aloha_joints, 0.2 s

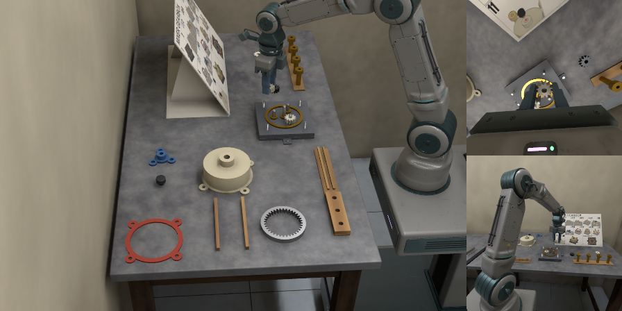R joints 27 18 -4 101 1 61 -3, 473 -242 102, 0 0 -100, -48 -88 0, 32. Torso joints 409. Base. Camera 657 1277 1161, -4 -75 -66, -100 5 0
[0.473, 0.312, -0.070, 1.760, 0.026, 1.067, -0.049, 0.29, 0.409, 0.000, 0.000, 0.000]

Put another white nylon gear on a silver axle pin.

[0.417, 0.255, -0.058, 1.867, 0.017, 1.017, 0.030, 0.00, 0.409, 0.000, 0.000, 0.000]
